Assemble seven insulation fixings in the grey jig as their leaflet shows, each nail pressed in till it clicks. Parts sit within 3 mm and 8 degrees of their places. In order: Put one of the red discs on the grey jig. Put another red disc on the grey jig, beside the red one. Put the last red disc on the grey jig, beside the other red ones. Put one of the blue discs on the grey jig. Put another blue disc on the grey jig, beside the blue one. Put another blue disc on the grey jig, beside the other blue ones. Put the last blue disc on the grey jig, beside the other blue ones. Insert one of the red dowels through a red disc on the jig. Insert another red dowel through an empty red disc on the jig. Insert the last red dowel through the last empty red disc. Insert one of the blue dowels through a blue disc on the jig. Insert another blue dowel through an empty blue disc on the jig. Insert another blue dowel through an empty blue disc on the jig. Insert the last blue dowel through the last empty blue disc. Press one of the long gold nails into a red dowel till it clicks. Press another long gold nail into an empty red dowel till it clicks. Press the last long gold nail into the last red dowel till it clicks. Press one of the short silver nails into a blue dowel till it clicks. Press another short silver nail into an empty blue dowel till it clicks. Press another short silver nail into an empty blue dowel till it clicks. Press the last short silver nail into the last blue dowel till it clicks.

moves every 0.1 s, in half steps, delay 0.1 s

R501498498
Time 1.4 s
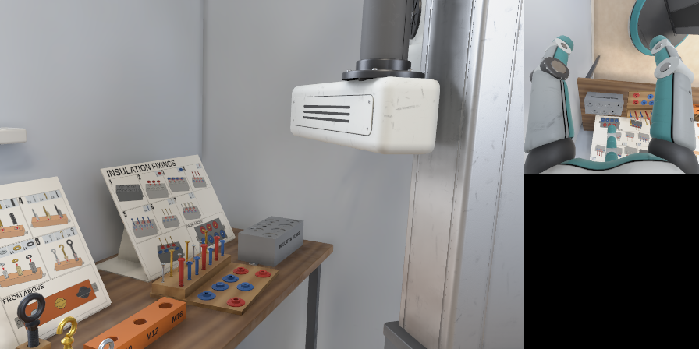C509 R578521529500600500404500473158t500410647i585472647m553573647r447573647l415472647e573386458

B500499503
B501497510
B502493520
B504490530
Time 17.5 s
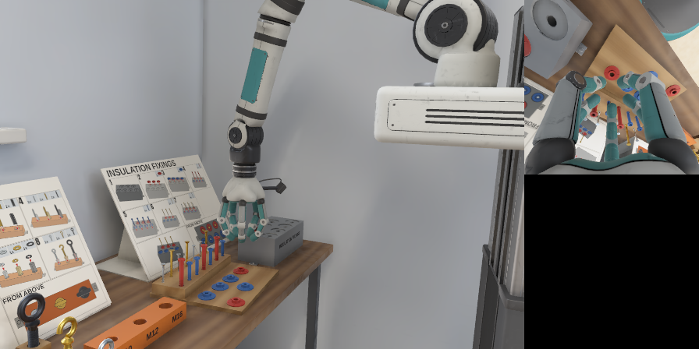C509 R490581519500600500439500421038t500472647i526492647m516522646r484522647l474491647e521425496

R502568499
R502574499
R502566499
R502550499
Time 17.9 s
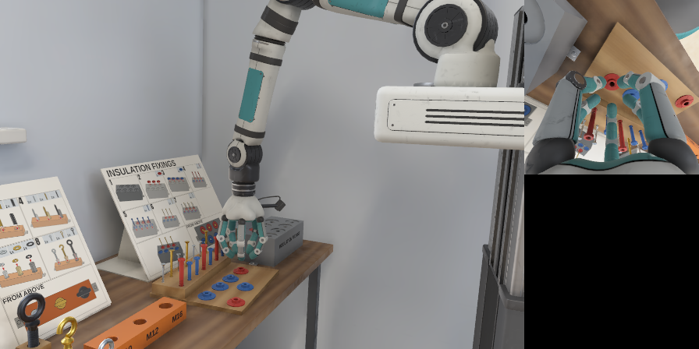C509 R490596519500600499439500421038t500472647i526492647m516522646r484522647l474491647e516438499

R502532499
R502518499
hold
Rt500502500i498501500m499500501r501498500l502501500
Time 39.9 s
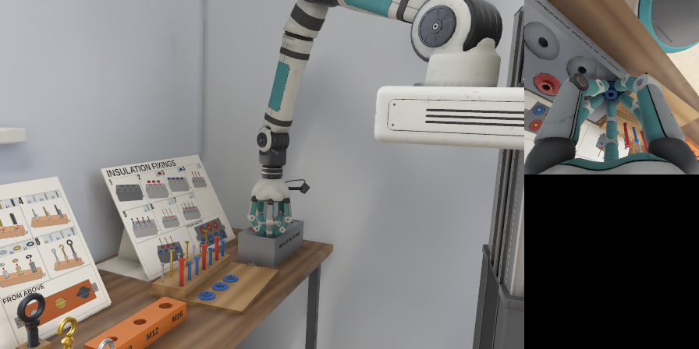C509 R508585544500600500438500422027t500478645i521493645m513517645r487517645l479493646e534429512

Rt500494502i506499501m503505502r496506502l494498501
R501498497t500495502i506499502m503504502r497505502
R500482494t500495502i506499502m502504502l495499502
R494464485i504499501m502503501l498499501
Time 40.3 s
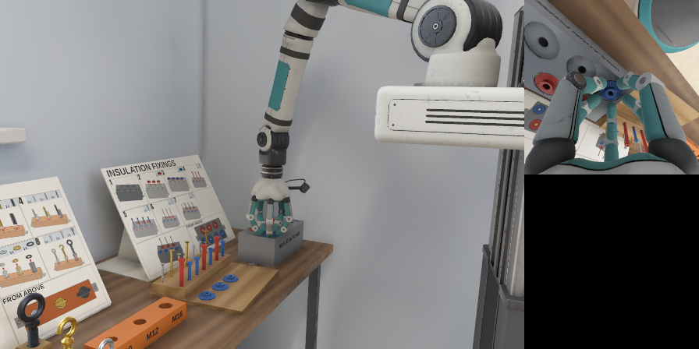C509 R508584544500600500438500422038t500473647i526492647m516521647r484522647l474491646e534428511

R477462462500498500500t500499500i500499500m500501500r500499500l501500500
R460476436500496500500t500501499i498500499m499499499
R452490420500496500500t500502499r501498499
R451496416500496500500
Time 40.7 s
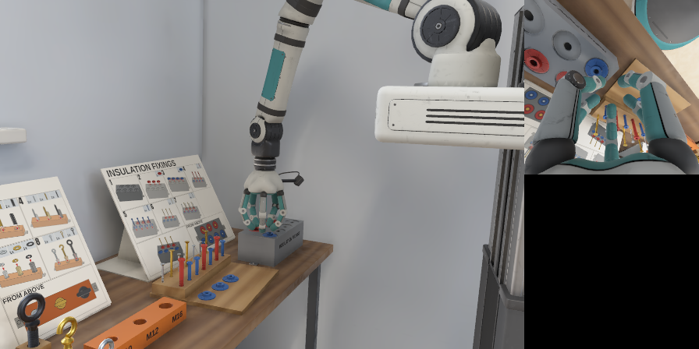C509 R500578531500600500439500421040t500472647i527491647m516523647r483522647l474491647e529421503

R450498414500496500500
R451498416500496500500
R455498423498496501500
R462502433498496501500
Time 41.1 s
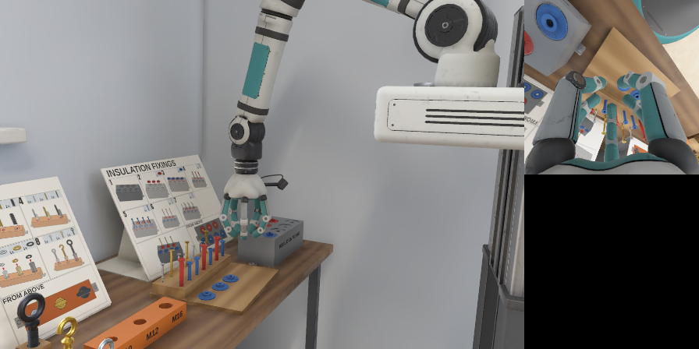C509 R489578513500600500442500419038t500473646i526491646m516522646r484522646l474491647e520420492

R474508454
R485514472
R493510488
hold
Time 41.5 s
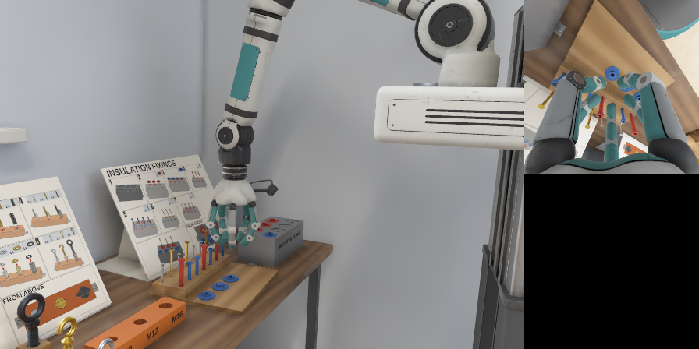C509 R485580506500600500443500418038t500473646i526491646m516522646r484522646l474491647e516422487

hold
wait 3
R503498501
hold
hold
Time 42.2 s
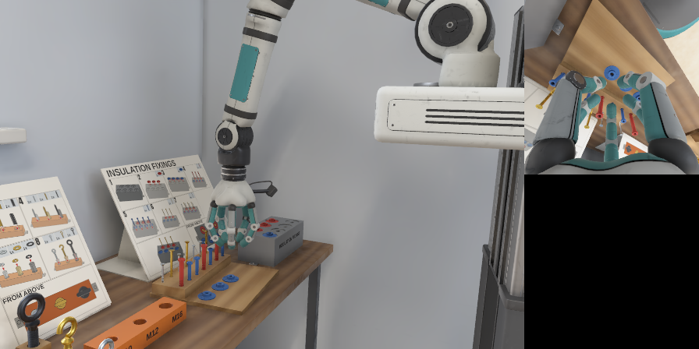C509 R485580506500600500443500418038t500473646i526491646m516522646r484522646l474491647e516422487

hold
R502524499
R499550498
R499568498
R500574500
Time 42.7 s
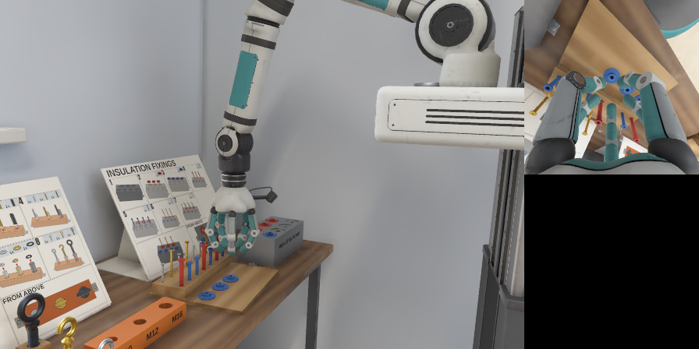C509 R484588506500600500443500418038t500473646i526491646m516522646r484522646l474491647e513431489

R504566500
R504550500
R502532499
R500518500
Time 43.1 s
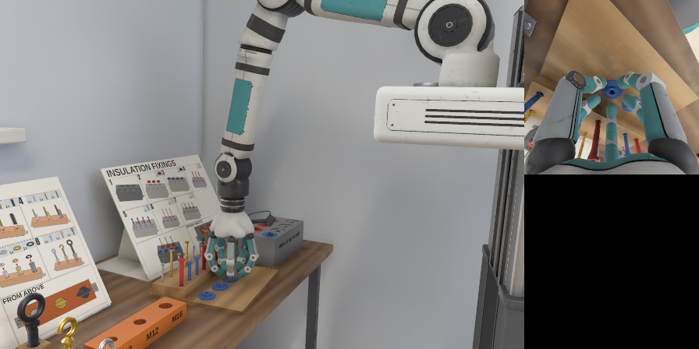C509 R485600506501600500443500418038t500473646i526491646m516522646r484522646l474491647e510440491

hold
R502508499t500503500i497501500m498498500r502498500l502501500
Rt500504500i496501500m498497500r503497500l504502500
hold
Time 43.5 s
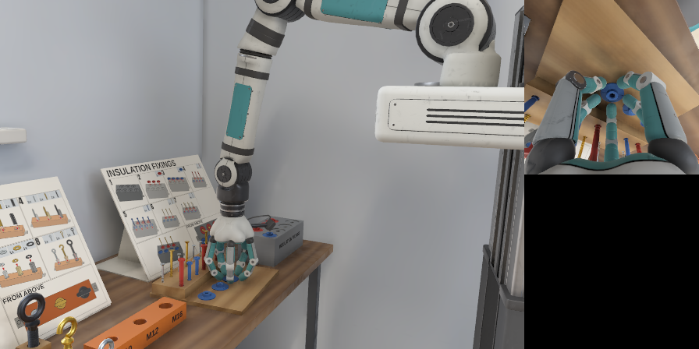C509 R484602506500600500443500418036t500474646i525492646m516521646r485521646l475491646e510441491

Rt500499500i499500500m500499500r500500501l500501500
Rt500503499i495502498m497496498r503496498l504502498
Rt500505498i493502497m495494497r504494497l506502497
R504498499
R504482499l505502498
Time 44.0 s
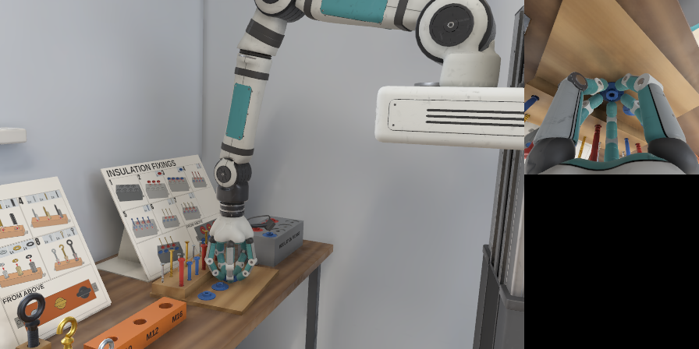C509 R484602506500600500443500418027t500479645i521493645m513518645r487517645l479493645e510441491

R503458501
R503432501
R506416504
R511408513
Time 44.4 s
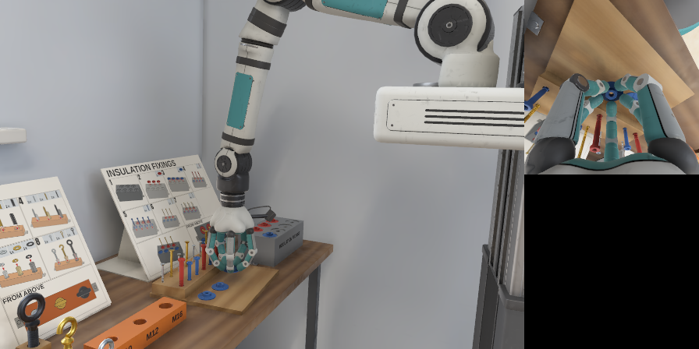C509 R484591506500600500443500418025t500480645i521492645m512517645r488517645l479492645e513429489

R522422534
R536452561
R548478580
R553492587
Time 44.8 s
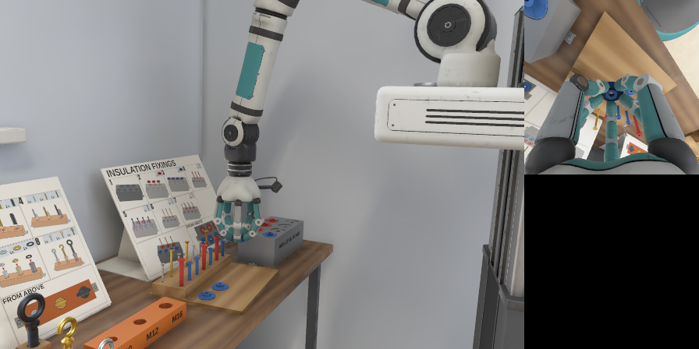C509 R489578513500600500443500418025t500480645i521492645m512517645r488517645l479492645e520421492

R553498589
R553500589
R553498587
R553498587
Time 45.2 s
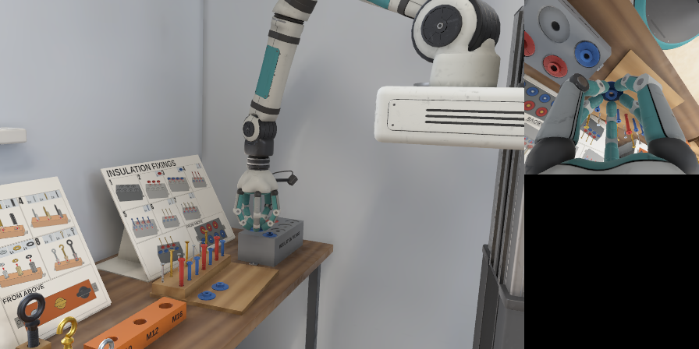C509 R502577535500600499443499418025t500480645i521492645m512517645r488517645l479492645e532422506

R550500581
R546500575
R537502558
R526508539
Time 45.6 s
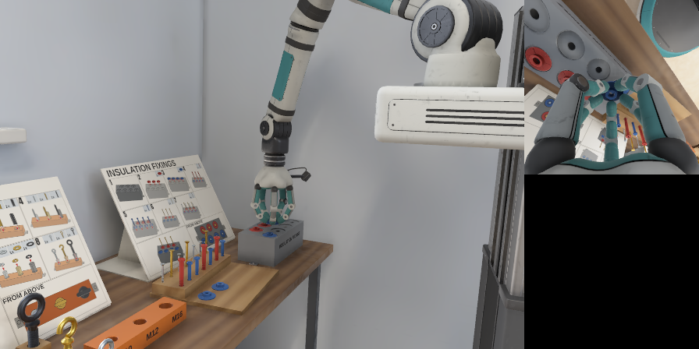C509 R512577553500600499443499418025t500480645i521492645m512517645r488517645l479492645e540425514

R514508520
R505504509
hold
R501498497
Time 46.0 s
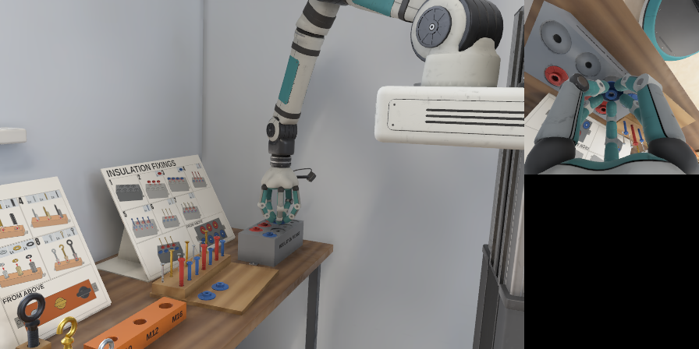C509 R515579557500600499443500418025t500480645i521492645m512517645r488517645l479492645e541427516

hold
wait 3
R501498497
R500498496
hold
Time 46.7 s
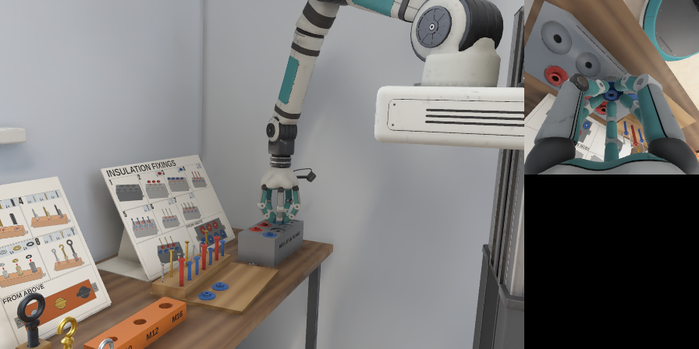C509 R514579557500600500443500418025t500480645i521492645m512517645r488517645l479492645e541427515

hold
hold
R499514498
R499530496
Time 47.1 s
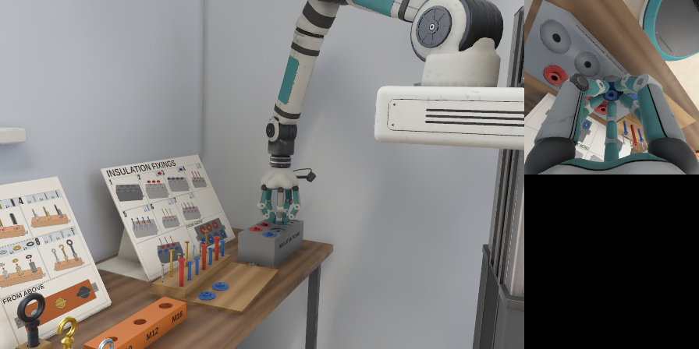C509 R514579557500600500443500418025t500480645i521492645m512517645r488517645l479492645e541427515

R499528496
R501516497m498497498
R501506497t500499500i498502499m499498499r501499499l502502499
Rt500496501i502500500m502502500r499502500l498500500
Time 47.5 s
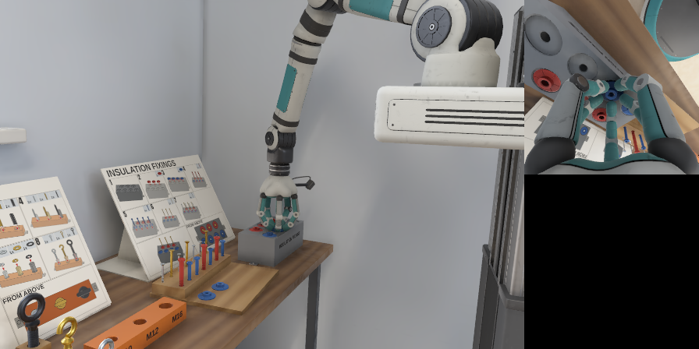C509 R514585556500600500443500418025t500480645i521492645m512517645r488517645l479492645e539431517

Rt500493502i504500501m503504502r497505502l496499501
Ri505499501m504505502r496506502l495499501
Rl495499502
R502498499t500499501i501500501m500501501r499501501l499500501
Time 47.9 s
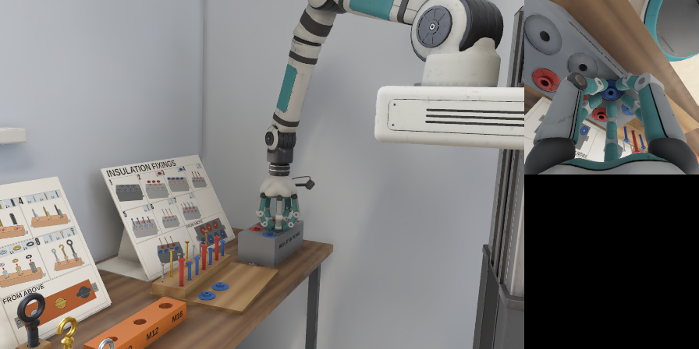C509 R514584556500600500443500418033t500476646i524492646m515520646r485520646l476492646e539431517

R500480494t500504501i496501501m497497501r503496501l504501501
R493460481t500508500i492503500m495493500r505493500l508503500
R478462455t500510500i489503500m494491500r506491500l510503500
R464478428500502500500t500504499i495502498m497495498r503496498l505502498
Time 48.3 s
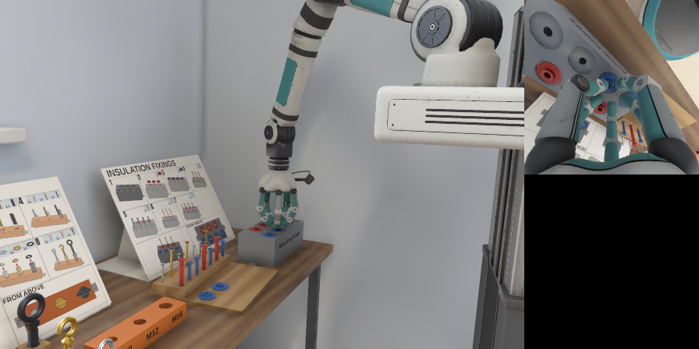C509 R512579552500600500442500418022t500481647i519494647m511516647r489516647l481494647e538425513

R454492413t500501500i499500500m499499500r501499500l501500500
R452498407500502500500t500502500i498501500m499498500r501498500l502501500
R453498406t500501500i498501500m499499500r501499500l502501500
R453498406500502500500t500505498i493502497m496494497r504494497l507502497
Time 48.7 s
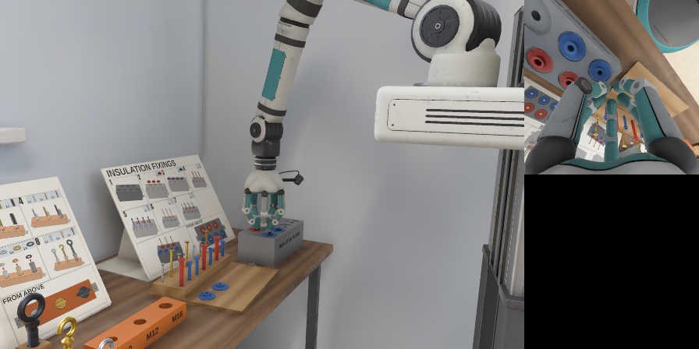C509 R501578532500600500441500419016t500484646i516495647m510513647r490513647l484495647e529421503

R453498406498504501500t500501500i498501500m499499500r501499500l502500500
R453498406t500502499i498501499m498498499r502498499l502501499
R452498409501502502500t500503499i495502498m497496498r503496498l504502498
R454498408500504500500t500499500i501500500m500501500r500501500l499500500
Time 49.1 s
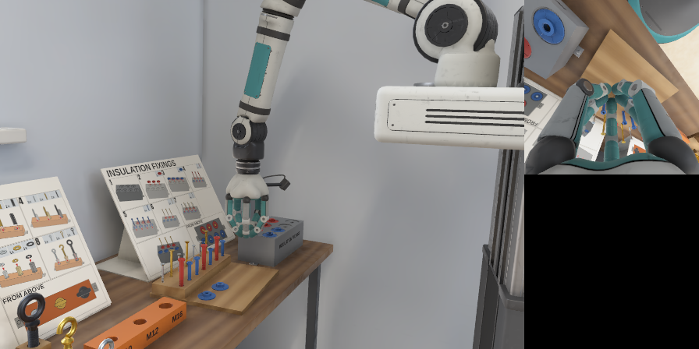C509 R492578514500600500440500420011t500486646i513496646m508511646r492511646l487496645e522420494

R457498416498502501500t500502499i497501498m498497498r502497498l503501498
R463500426t500498502i502499502m502502502r499502502l498499502
R473504446t500501500i499500500m499499500r501499500l501500500
R484506463t500503499i495502498m497496498r503496498l504501498
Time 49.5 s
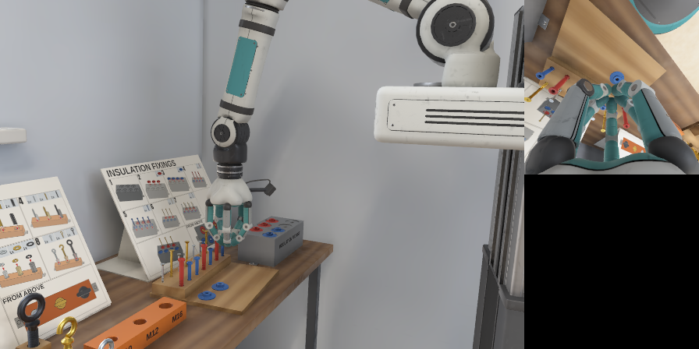C509 R482578496500600500439500421011t500486646i513496646m508511646r492511646l487496646e514420480

R494504483t500499501i501500501m501501501r499501501l499500501
R499500496
Rt500498501
hold
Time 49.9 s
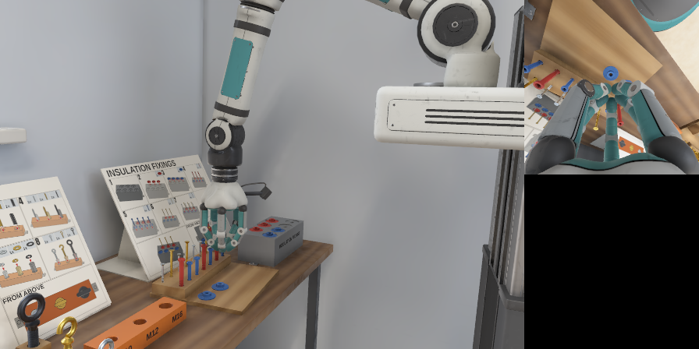C509 R480579493500600500439500421012t500486647i513496647m508511647r492511647l487496646e513421479

hold
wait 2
R503498503
hold
hold
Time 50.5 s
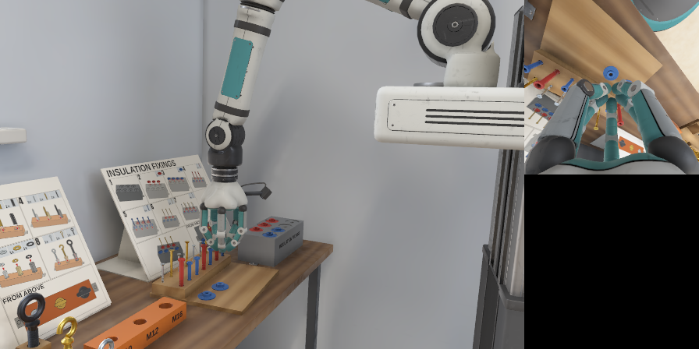C509 R480579494500600500439500421013t500486647i513496647m509512647r492512647l487496647e513421479

hold
Rt500497500i504499500m502503500r498503500l497499500
Rt500493500i507498500m504506500r496506500l493498500
Rt500490500i510497500m506508500r494508500l490497500
Rt500490500i510497500m506508500r494508500l490497500
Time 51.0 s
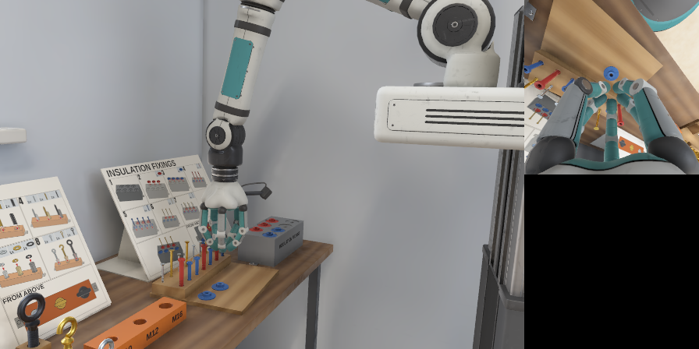C509 R480579494500600500439500421024t500480647i519494646m512516647r489516647l482494646e513420479

hold
hold
Ri502499500m501502500
hold
R500508500500508500500
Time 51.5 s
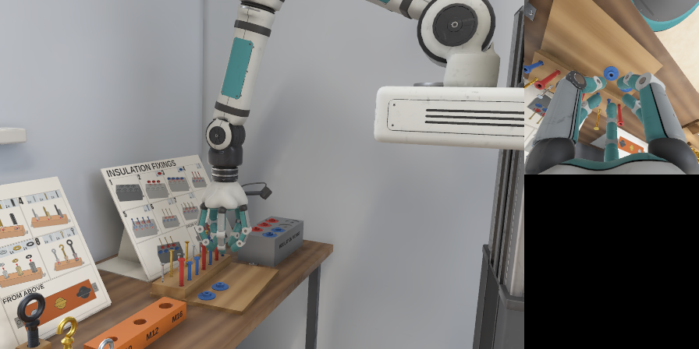C509 R480579494500600500439500421037t500473647i526492646m516521647r484521647l475492646e513421479

R496526501500522500500
R494538502500532500500
R498540501500534500500
R500548500500526500500
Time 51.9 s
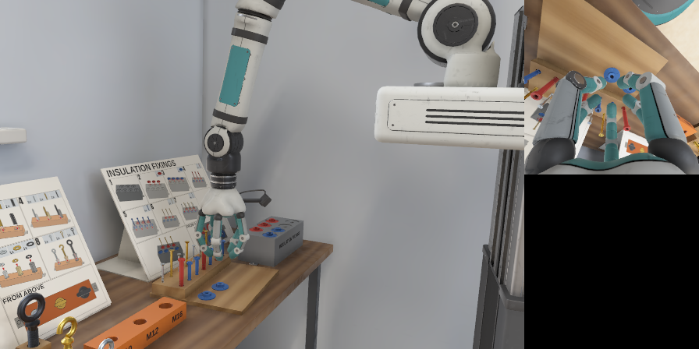C509 R479585494500600500426500433037t500473647i526492646m516522647r484521647l475492646e510427480

R503564501501512502500
R503566501501504502500
R503552501
R500534500
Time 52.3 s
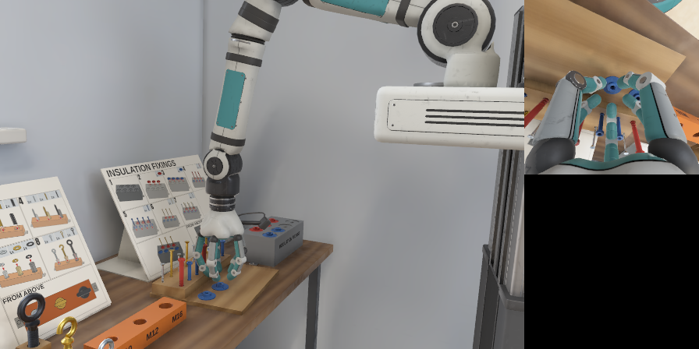C509 R479597494500600500420500440038t500473647i526492646m516522647r484521647l475492646e506437482

R502520499
R504516500t500502500i499500500m499498500r499501501l501500500
R501508502t500505500i496501500m497496500r499500502l504501500
hold
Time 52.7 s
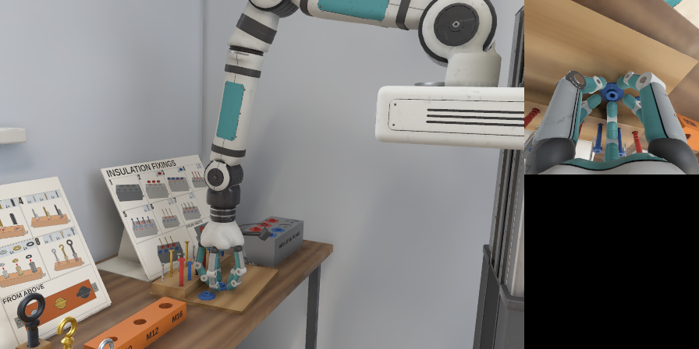C509 R479602494499600500420500440033t500474646i526492646m516521646r488518644l475492646e505441482

Ri496501500
Rt500503499i496502498m497496498r500499500l505501498
Rt500505498i492503497m494493497r502496499l508502497
R503506501
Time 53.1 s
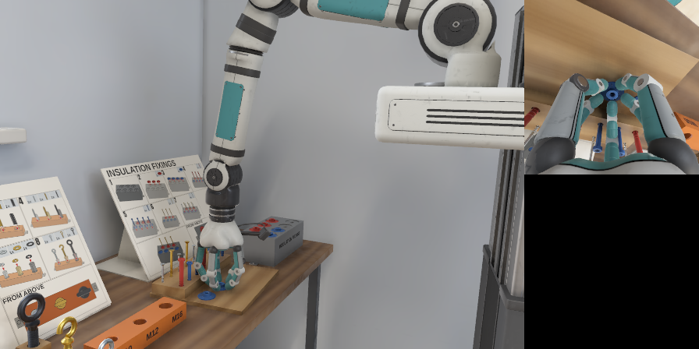C509 R479602494499600500420500440025t500479646i521493645m513518646r490515644l480493645e505441482

R503492501t500504498m495494497
R503472501
R504442500l506502497
R505418502
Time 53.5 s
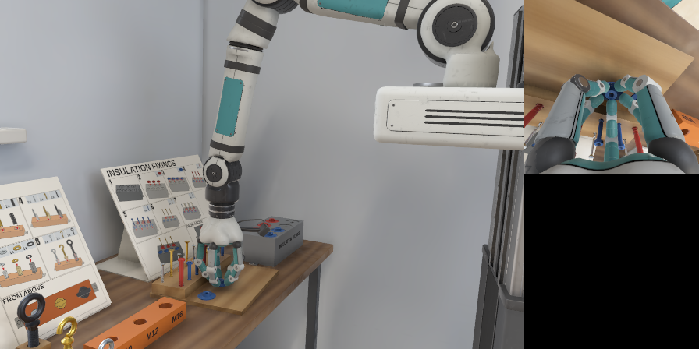C509 R479596494500600500420500440022t500481645i520493646m512517646r491513644l479493646e507435482

R509408514
R517410528
R532438556
R546470581
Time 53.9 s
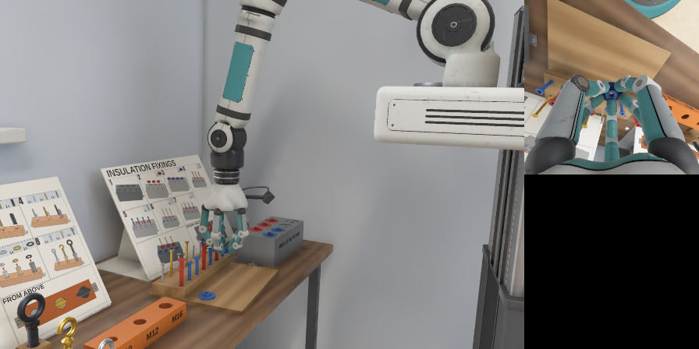C509 R483578500499600500420500440022t500481645i520493646m512517646r491513644l479493646e515420483

R550490592
R551498594
R553500593
R553500593
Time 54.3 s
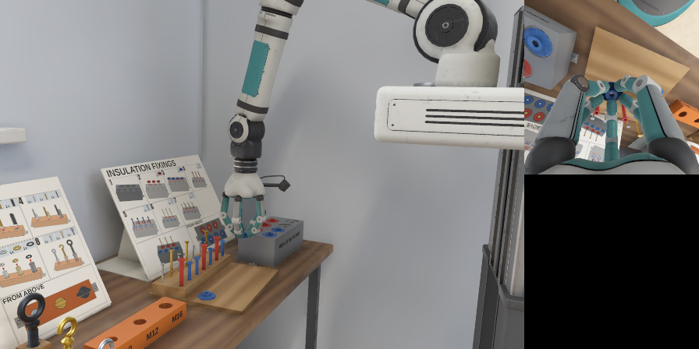C509 R494577521500600500420499440022t500481645i520493646m512517646r491513644l479493646e524420496

R552498591
R552498591
R552498591
R550500592
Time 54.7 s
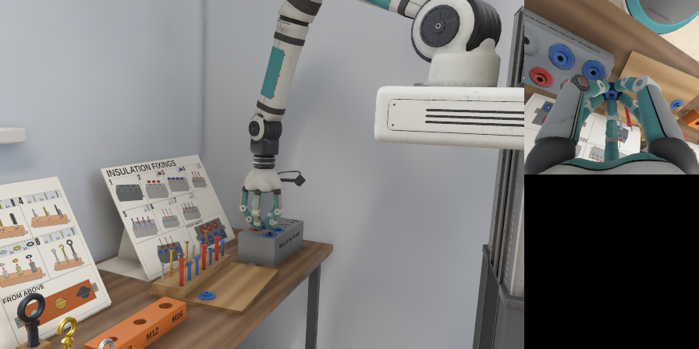C509 R505577541499600500420499440022t500481645i520493646m512517646r491513644l479493646e534422508

R552500591
R552498591
R547498585
R542500572
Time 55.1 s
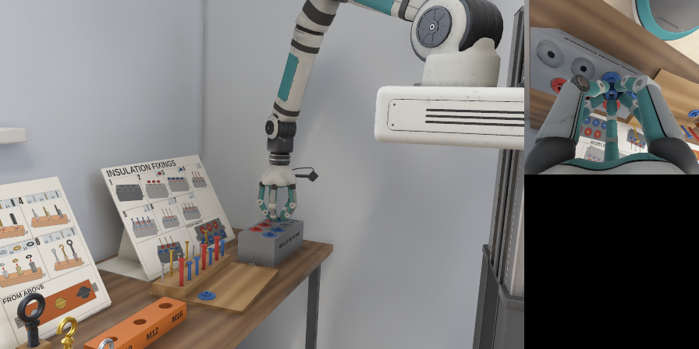C509 R515577559500600499420499440022t500481645i520493646m512517646r491513644l479493646e541425515

R531504552
R519510533
R509506514
hold
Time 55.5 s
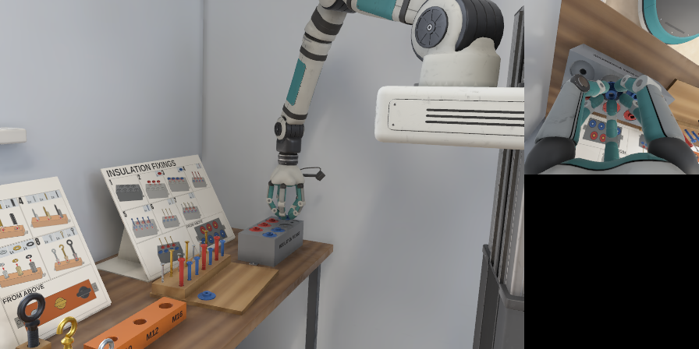C509 R521579570500600500420500440022t500481645i520493646m512517646r491513644l479493646e546430520

R502498499
hold
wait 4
R498496494
hold
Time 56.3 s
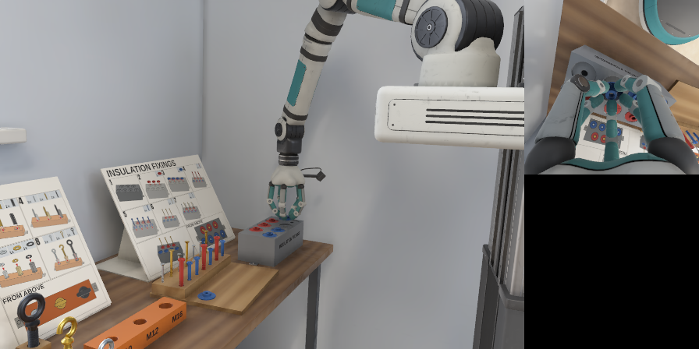C509 R521579570500600500420500440022t500481645i520493646m512517646r491513644l479493646e546430520

hold
hold
R503516497
R502530495
